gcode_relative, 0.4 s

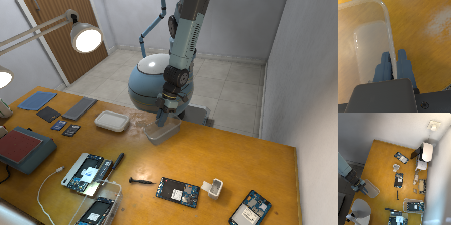R 269 -607 39, -21 -52 -83, -86 50 -9, 11. Camera 577 -1091 634, -34 65 -69, 92 39 -9

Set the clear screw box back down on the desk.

G91 G1 X-0.6 Y0.5 Z-0.5 A-0.2 B-0.4 C0.0 S30.3
